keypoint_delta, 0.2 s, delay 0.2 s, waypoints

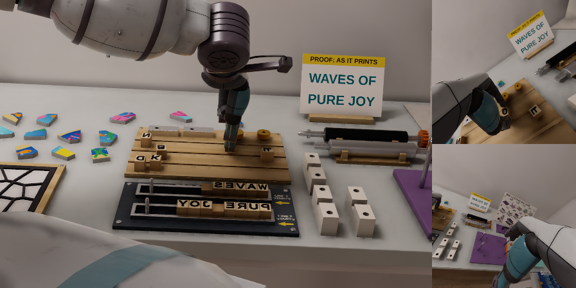R 384 189 652, 0 100 0, 37 0 93, 119, tips 21 -14 152, 30 130 154, 6 130 155. L 50 465 975, 0 100 0, -4 0 -100, 13, tips 21 -35 153, 23 -82 155, 9 -54 93. Camera 502, 2 45 90, 100 -5 0

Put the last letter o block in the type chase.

R500499500 L499503499501500508501500493t500496500i501507500m500500500
